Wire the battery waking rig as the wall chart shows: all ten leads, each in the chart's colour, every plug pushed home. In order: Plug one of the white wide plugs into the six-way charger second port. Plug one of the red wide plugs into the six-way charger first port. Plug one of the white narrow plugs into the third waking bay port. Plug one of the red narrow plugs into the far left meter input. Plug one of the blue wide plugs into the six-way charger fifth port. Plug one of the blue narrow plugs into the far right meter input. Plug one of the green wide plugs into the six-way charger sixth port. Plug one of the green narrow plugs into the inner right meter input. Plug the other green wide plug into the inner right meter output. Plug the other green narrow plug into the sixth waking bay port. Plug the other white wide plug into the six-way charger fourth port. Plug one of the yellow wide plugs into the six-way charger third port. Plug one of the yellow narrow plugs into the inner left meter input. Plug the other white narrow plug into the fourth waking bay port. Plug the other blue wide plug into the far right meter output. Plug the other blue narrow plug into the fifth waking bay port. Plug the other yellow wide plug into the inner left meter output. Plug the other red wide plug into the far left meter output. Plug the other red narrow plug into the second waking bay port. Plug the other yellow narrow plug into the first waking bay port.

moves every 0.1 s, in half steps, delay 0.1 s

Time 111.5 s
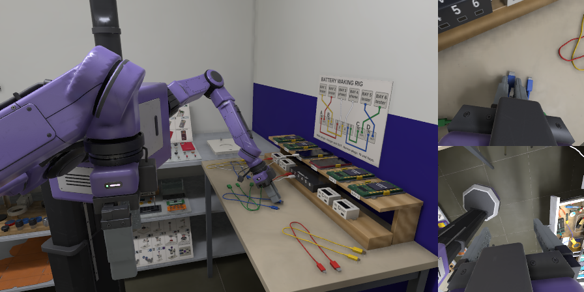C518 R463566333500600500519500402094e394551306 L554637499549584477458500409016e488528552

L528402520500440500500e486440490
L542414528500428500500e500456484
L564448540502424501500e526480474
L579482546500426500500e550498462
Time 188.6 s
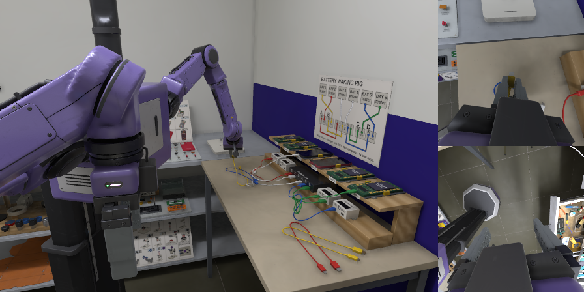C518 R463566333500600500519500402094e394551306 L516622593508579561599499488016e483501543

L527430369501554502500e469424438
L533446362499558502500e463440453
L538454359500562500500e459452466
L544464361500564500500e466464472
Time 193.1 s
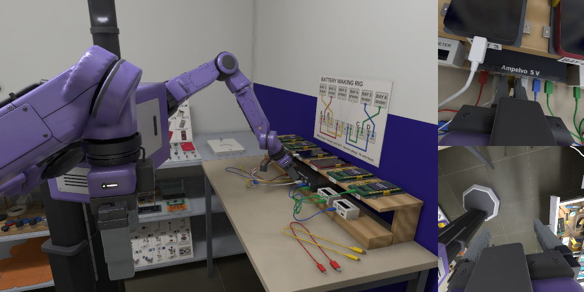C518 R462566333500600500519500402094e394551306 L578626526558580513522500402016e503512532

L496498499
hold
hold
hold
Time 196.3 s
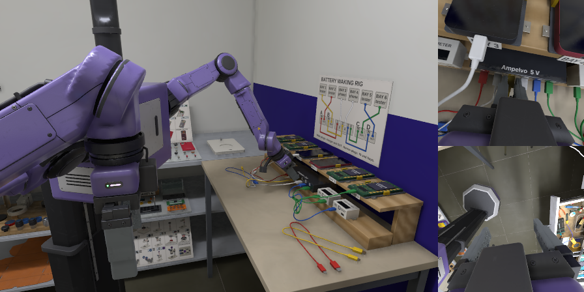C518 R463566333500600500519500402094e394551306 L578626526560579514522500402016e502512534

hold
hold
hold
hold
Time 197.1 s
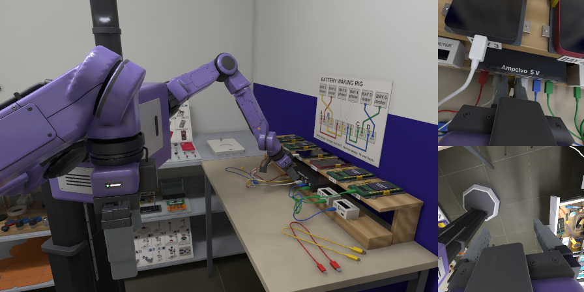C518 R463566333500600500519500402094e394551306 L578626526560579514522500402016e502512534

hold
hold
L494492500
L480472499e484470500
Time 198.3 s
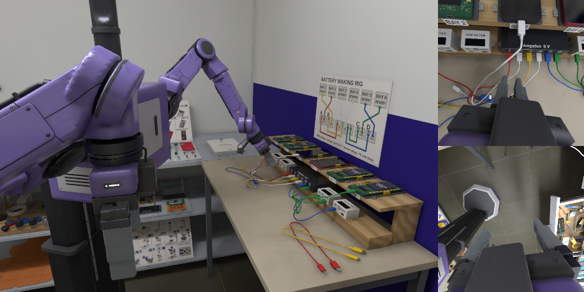C518 R463566333500600500519500402094e394551306 L554615539554584501502500400017e479499544

L401508604504554524500e496478482
L401508606506554524500e519484474
L398508607508552525500e535492472
L398508607508550523500e544502475
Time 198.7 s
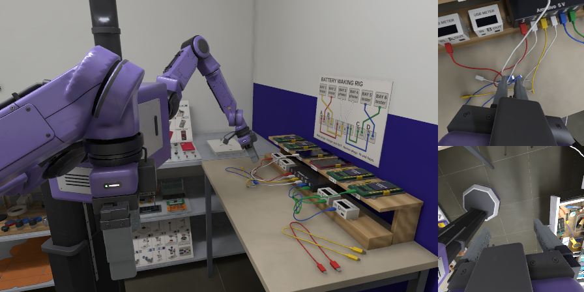C518 R463566333500600500519500402094e394551306 L538617555541591489473500404017e475495544

L401508606509548519500e546512482
L407508599510540517500e542520489
L419506586509532513500e535522495
L434504569506522510500e527522499
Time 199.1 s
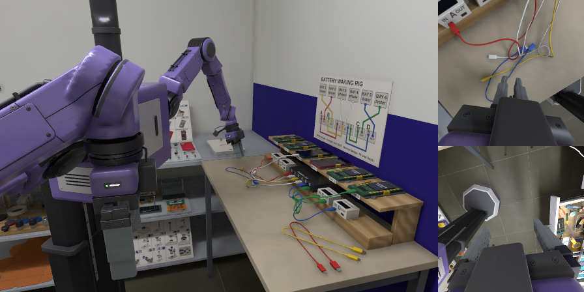C518 R463566333500600500519500402094e394551306 L521618572526595484449500414017e482497541

L453502550505516505500e521518499
L473502530
hold
hold
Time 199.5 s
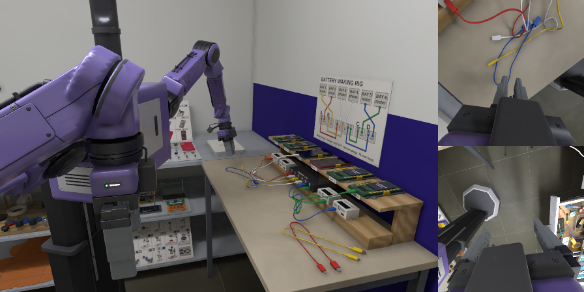C518 R463566333500600500519500402094e394551306 L512619581521597484440500420017e485500541

hold
L498530499500508500500e514524508
L497562497500516500500e527548516
L497594497500522500500e540576521
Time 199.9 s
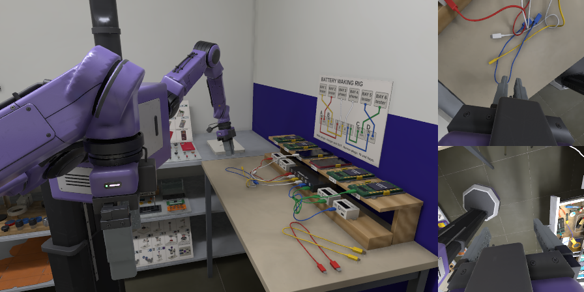C518 R463566333500600500519500402094e394551306 L512620582520597484439500421017e486500541

L498604499500522500500e542586520
L498596499e537584516
L498574499500508500500
L498544499
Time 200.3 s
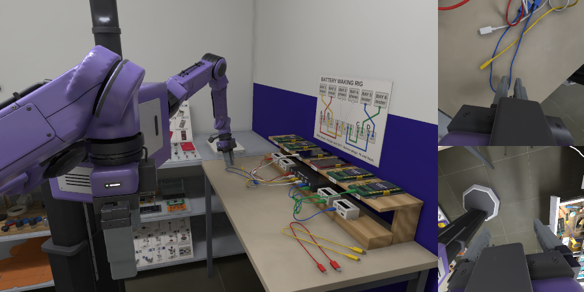C518 R463566333500600500519500402094e394551306 L512635582518597481430499429017e492513544

L498520499
hold
hold
hold
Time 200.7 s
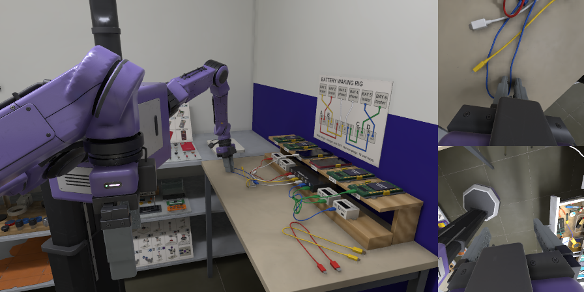C518 R463566333500600500519500402094e394551306 L511641581518597481429500430017e494518545

L500502500500500500483
hold
hold
hold
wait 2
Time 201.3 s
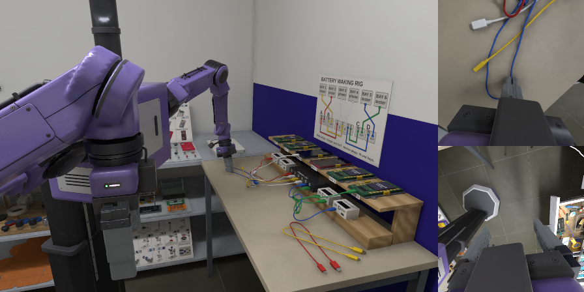C518 R463566333500600500519500402094e394551306 L511641582518597482429500430002e493518545

L489490518500504500500
L477482537500508500500
L464478563500516500500e492516512
L456484579500520500500e495536517
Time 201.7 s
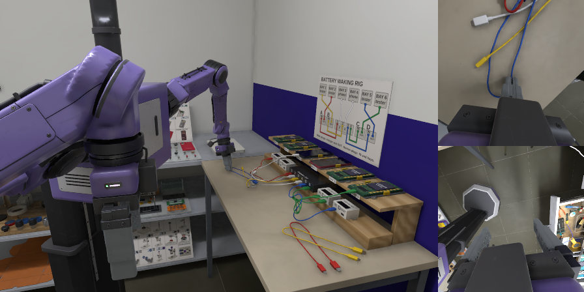C518 R463566333500600500519500402094e394551306 L509639585517597481427500432002e493518546

L449492588500524500500e497554520
L448498592500526500500e492564523
L451502590500524500500e485570525
L454504585502522501500e480572528
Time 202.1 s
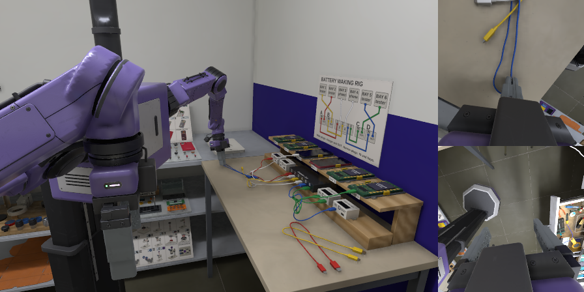C518 R463566333500600500519500402094e394551306 L502638599515597478418499442002e492526549

L463512569502516501500e476566527
L472516548502512499538e480554519
L484514529
hold
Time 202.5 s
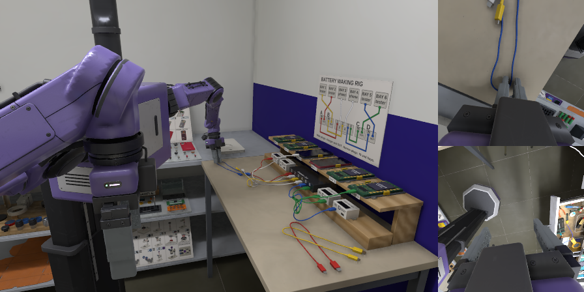C518 R463566333500600500519500402094e394551306 L495640609512597477413499450029e489537553

hold
L500500500500500500500
L501490498
L500476500
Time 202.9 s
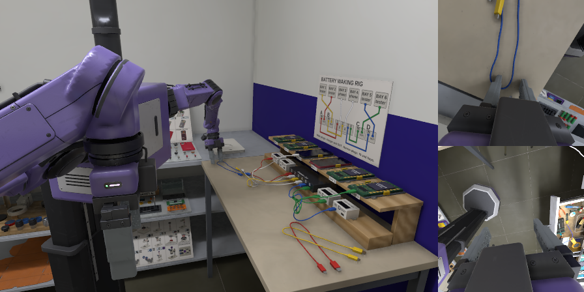C518 R463566333500600500519500402094e394551306 L495640610513597478413500451040e487539554

L500452500
L500432500
L501418498
L500416500
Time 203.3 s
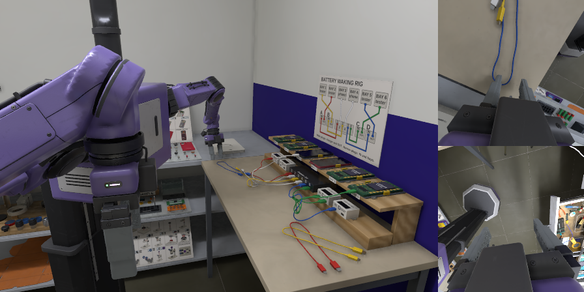C518 R463566333500600500519500402094e394551306 L495633611513597478413500451040e490535552

L500438500
L500464500
hold
hold
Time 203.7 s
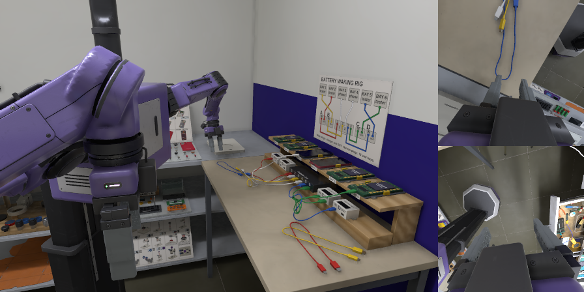C518 R463566333500600500519500402094e394551306 L495623610513597478413500451040e493530549

hold
L500500500
L502500501
L508502502502496499500
L519508505505488495500e501492496
L535512507508478492500e501488496
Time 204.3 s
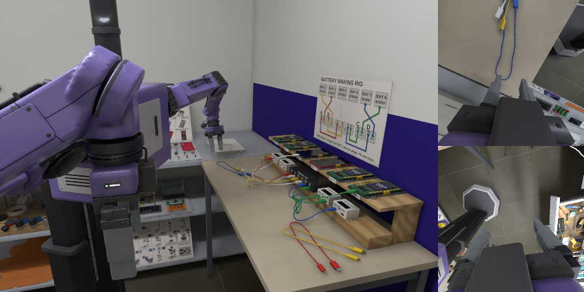C518 R463566333500600500519500402094e394551306 L495623611513597478413500450040e493530549

L553516512511466489500e502484494
L568516516516454486500e506482491
L584516521517440482500e507478489
L595512524518426478500e511474484
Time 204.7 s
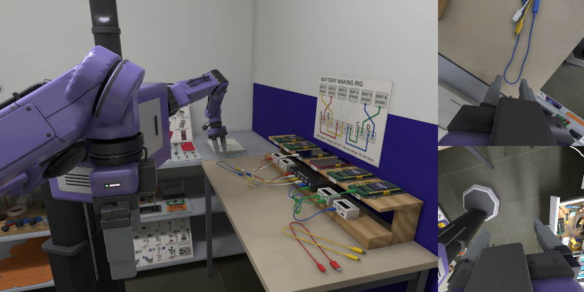C518 R463566333500600500519500402094e394551306 L502625612521597486423508437040e494528548

L601508525516412473500e509470484
L601500525513398468500e509466482
L595494524509386465500e510462478
L584486519504376464500e508460479
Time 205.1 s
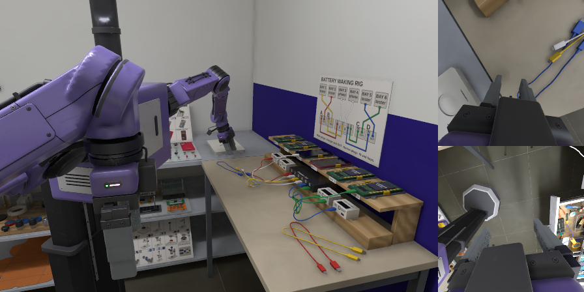C518 R463566333500600500519500402094e394551306 L518627616535593508460523411040e495524546

L570482511498368462500e504456478
L551480497494362461500e502454478
L529482483490360462500e498452479
L510482463485360465500e498454479
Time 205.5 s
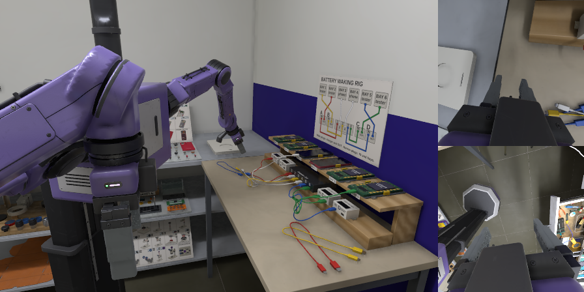C518 R463566333500600500519500402094e394551306 L531625619538585536533524409040e496517543

L494486447481364470500e495456480
L480486428480370476500e493456479
L471488415482378481500e490458483
L465486408485390486500e488460484
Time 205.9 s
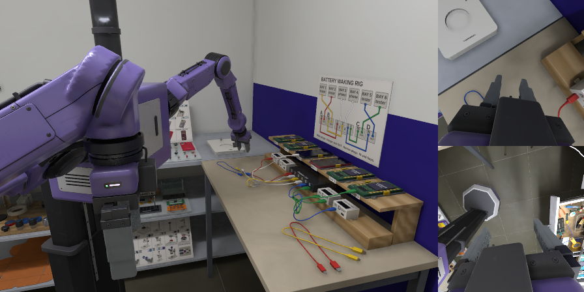C518 R463566333500600500519500402094e394551306 L531622612518584551591506458040e496510539

L464486405488402492500e487466486
L464484410488416497500e488472491
L469486417490430499500e488476492
L474486429491444502500e489480495
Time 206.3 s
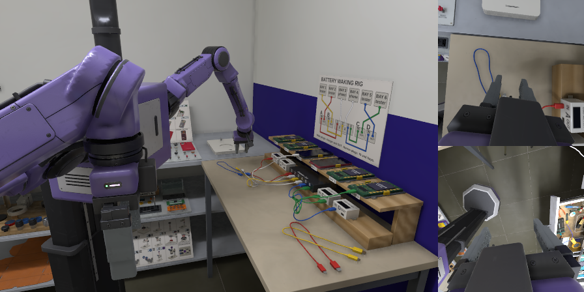C518 R463566333500600500519500402094e394551306 L526620597495587548599498515040e494504536

L478488444493458502500e493486496
L485492465495474503500e495490496
L493496481498486501500e498496499
Le499500502
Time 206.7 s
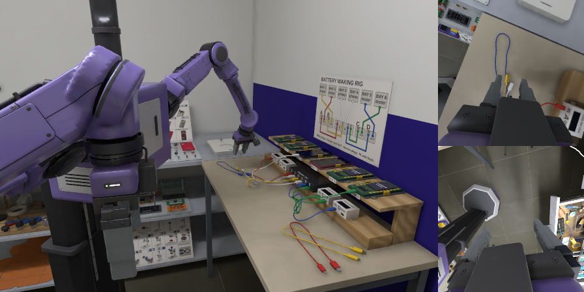C518 R463566333500600500519500402094e394551306 L522618586482589542591499541040e493501535

hold
hold
hold
L496520507486500498482
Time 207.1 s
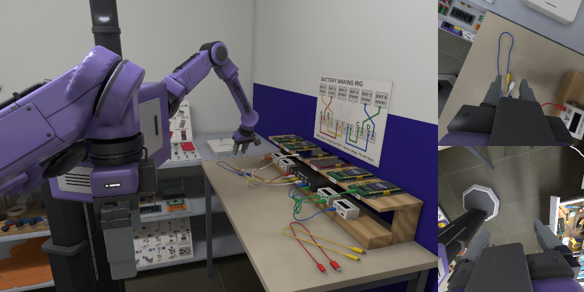C518 R463566333500600500519500402094e394551306 L522618586481589541590500544040e492500535

L494540515471500494500
L490564520449498488500
L490578522436498485500e421590609
L491586516436498485500e440604590
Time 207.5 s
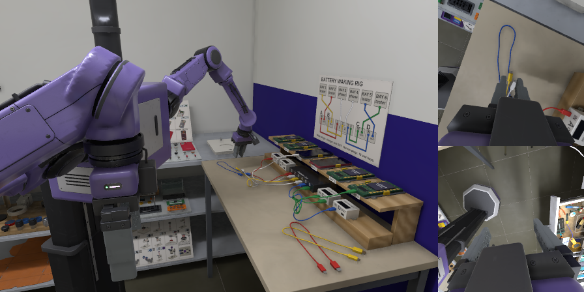C518 R463566333500600500519500402094e394551306 L521624588484596524590504544022e487505544

L494586513447498488500e465604561
L498574508467498491500e489584534
L499560504e504560516
L498538501
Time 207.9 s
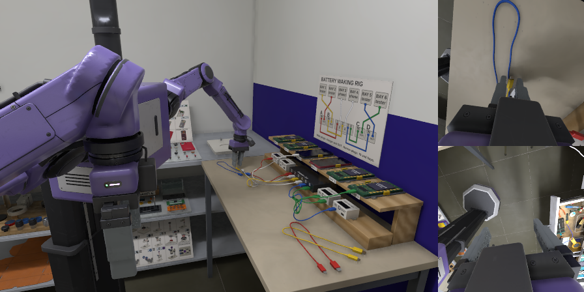C518 R463566333500600500519500402094e394551306 L520637590489599496590511543022e479521556

L498520501501500498478
hold
hold
L500500500500500500500
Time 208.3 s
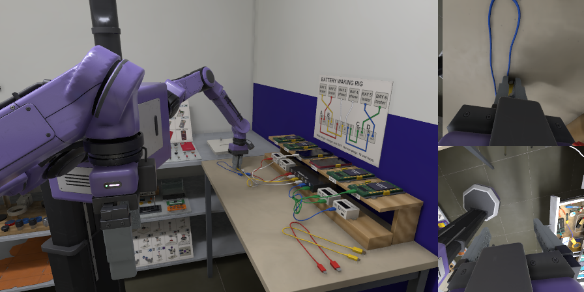C518 R463566333500600500519500402094e394551306 L520641590491599496590510543014e480525557

hold
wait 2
L504476501501504498500
L508452502504510495500
L531434508506528485500e509436475
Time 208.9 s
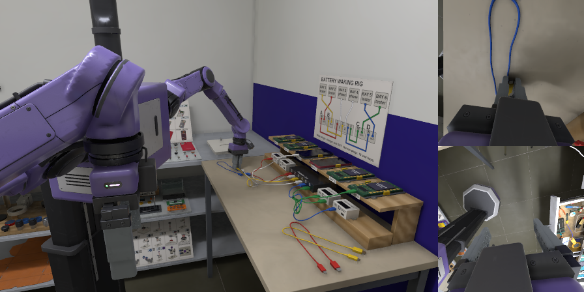C518 R463566333500600500519500402094e394551306 L520640590491600496590510542014e480525557

L553434512509546473500e513442475
L576456517507560465500e506470485
L586484519507566460500e495506505
L580520520504562462500e486542521
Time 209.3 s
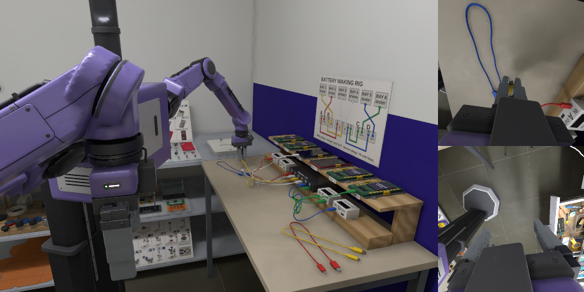C518 R463566333500600500519500402094e394551306 L528630592505600501598495518014e481516553

L564546515503554466500e479566532
L541556511500538475500e478570529
L521554506500522485512
L508538502
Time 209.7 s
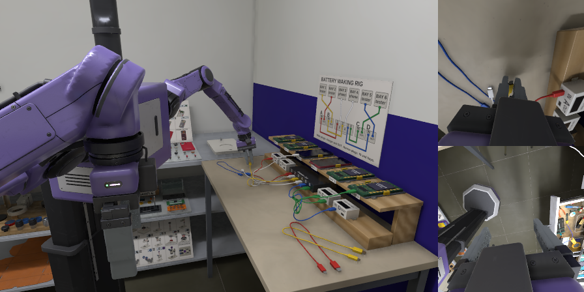C518 R463566333500600500519500402094e394551306 L538637595522598498597478490014e479524557

hold
hold
hold
hold
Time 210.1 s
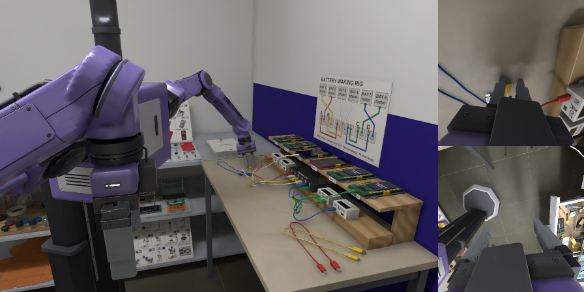C518 R463566333500600500519500402094e394551306 L539640595524597497596476488026e477529559

hold
hold
L500496500
L501472498504500501500
